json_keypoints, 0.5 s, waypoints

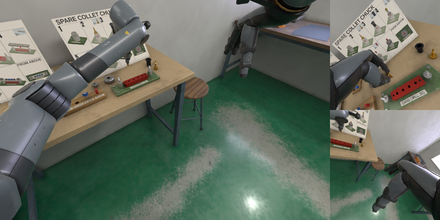R 498 -160 270, 0 0 -100, 100 0 0, 96, tips 17 -13 122, 29 106 123, 6 107 125, -18 107 121. L 754 231 129, 1 0 -100, -75 -66 0, 1, tips 16 -33 124, 24 -57 125, 6 -45 65, -13 -42 58. Base. Camera 130 5 455, 69 5 -73, 7 -100 0
{"right": {"points": [498.6, -159.9, 389.8, 440.5, -160.1, 269.9, 556.5, -160.0, 269.8], "thumb": [16.8, -12.7, 121.9], "index": [29.1, 106.0, 123.5], "middle": [5.6, 107.0, 124.6], "ring": [-18.0, 106.8, 121.1]}, "left": {"points": [753.5, 231.7, 248.6, 746.4, 224.3, 128.6, 762.1, 238.2, 128.6], "thumb": [16.4, -33.2, 123.7], "index": [24.3, -56.5, 124.9], "middle": [5.6, -44.9, 65.1], "ring": [-13.5, -42.0, 58.0]}, "base": [0.0, 0.0, 0.000]}

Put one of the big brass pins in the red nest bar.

{"right": {"points": [498.3, -160.2, 389.8, 440.2, -160.2, 269.8, 556.2, -160.1, 269.7]}, "left": {"points": [759.3, 168.5, 201.0, 753.3, 161.1, 80.9, 768.6, 174.6, 81.0], "thumb": [18.7, -40.4, 122.1], "index": [23.4, -49.5, 122.2], "middle": [5.6, -45.0, 65.0], "ring": [-13.4, -42.1, 58.2]}, "base": [-0.2, 0.0, 0.000]}
